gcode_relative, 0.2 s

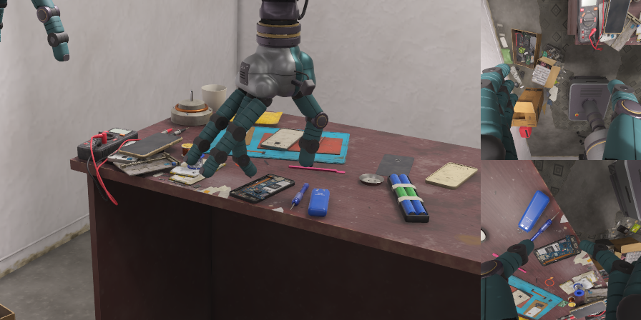R 835 -196 91, -1 -1 -100, -85 53 1, 100, tips 0 -74 232, 37 164 207, 0 54 235, -37 164 207. L 738 384 275, 0 0 -100, 0 -100 0, 202, tips 0 120 232, 37 -117 234, 0 -117 234, -37 -117 234. Camera -418 -849 612, 81 47 -35, 51 -86 2

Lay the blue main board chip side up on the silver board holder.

T1 G91 G1 X5.9 Y21.4 Z-10.1 A0.2 B0.3 C6.3 S79.9
T1 M100 (thumb) 0.0 6.8 0.0
T1 M100 (middle) 0.0 -7.1 -14.9
T2 G91 G1 X0.3 Y4.5 Z0.0
